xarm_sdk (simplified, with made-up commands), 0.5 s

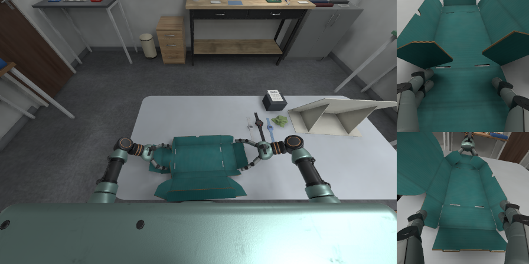R 395 -224 94, 4 85 -52, 98 7 19, 126, tips 0 -75 145, 12 74 146, -12 74 146. L 407 179 21, 2 -75 -66, -100 3 -6, 106, tips 0 62 145, 12 -60 147, -12 -62 146. Base. Head 0 57. Camera 120 -2 741, 54 0 -84, 0 -100 0
right.set_servo_cartesian([394.7, -224.3, 94.4, 160.2, -56.2, 110.9])
right.set_gripper_position(850)
right.move_thumb(0.0, -74.7, 145.5)
right.move_index(11.5, 73.8, 146.3)
right.move_middle(-11.5, 73.7, 146.3)
left.set_servo_cartesian([407.3, 179.2, 20.9, -174.6, -48.2, -95.5])
left.set_gripper_position(712)
left.move_thumb(0.0, 61.9, 145.3)
left.move_index(11.5, -60.2, 147.0)
left.move_middle(-11.5, -61.6, 146.0)
base.move(0.0, 0.0, 0.0)
head.move(-0.1, 57.3)

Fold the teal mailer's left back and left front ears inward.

right.set_servo_cartesian([370.2, -248.4, 80.2, 160.8, -51.0, 107.5])
right.move_thumb(0.0, -74.6, 145.5)
right.move_index(11.5, 73.7, 146.4)
right.move_middle(-11.5, 73.6, 146.4)
left.set_servo_cartesian([406.7, 180.0, 14.1, -173.5, -47.7, -96.2])
left.set_gripper_position(703)
left.move_thumb(0.0, 60.0, 146.4)
left.move_index(11.5, -60.5, 147.0)
left.move_middle(-11.5, -61.6, 147.0)
